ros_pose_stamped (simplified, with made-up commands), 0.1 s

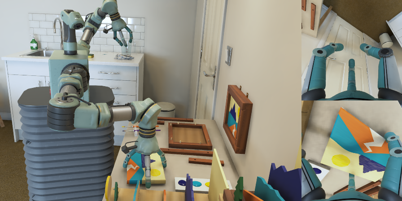R 291 -535 19, 0 0 -100, 15 99 0, 142, tips 0 -109 127, 76 43 143, -74 42 144. L 333 279 392, 40 8 -91, -70 67 -24, 47, tips 0 32 147, 27 -16 146, -27 -16 146. Base. Camera 79 -1412 593, 23 92 -31, 97 -23 4
right_pose: {position: {x: 0.2908, y: -0.5349, z: 0.0190}, orientation: {x: 0.076, y: 0.997, z: -0.001, w: 0.001}}
right_gripper: {position: 0.1421}
right_thumb: {thumb_x: 0.0000, thumb_y: -0.1087, thumb_z: 0.1271}
right_index: {index_x: 0.0760, index_y: 0.0434, index_z: 0.1431}
right_middle: {middle_x: -0.0735, middle_y: 0.0423, middle_z: 0.1438}
left_pose: {position: {x: 0.3334, y: 0.2785, z: 0.3920}, orientation: {x: -0.405, y: 0.891, z: -0.044, w: 0.202}}
left_gripper: {position: 0.0473}
left_thumb: {thumb_x: 0.0000, thumb_y: 0.0317, thumb_z: 0.1466}
left_index: {index_x: 0.0273, index_y: -0.0159, index_z: 0.1465}
left_middle: {middle_x: -0.0273, middle_y: -0.0159, middle_z: 0.1465}
base: {forward: 0.0000, left: 0.0000, turn_left: 0.000}

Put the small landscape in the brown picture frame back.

right_pose: {position: {x: 0.2899, y: -0.5348, z: 0.0383}, orientation: {x: 0.076, y: 0.997, z: 0.001, w: 0.002}}
right_thumb: {thumb_x: 0.0000, thumb_y: -0.1094, thumb_z: 0.1277}
right_index: {index_x: 0.0637, index_y: 0.0409, index_z: 0.1473}
right_middle: {middle_x: -0.0604, middle_y: 0.0403, middle_z: 0.1479}
left_pose: {position: {x: 0.3327, y: 0.2789, z: 0.3922}, orientation: {x: -0.405, y: 0.891, z: -0.045, w: 0.202}}
left_gripper: {position: 0.0472}
left_index: {index_x: 0.0272, index_y: -0.0162, index_z: 0.1470}
left_middle: {middle_x: -0.0273, middle_y: -0.0162, middle_z: 0.1470}
base: {forward: 0.0000, left: 0.0001, turn_left: 0.000}
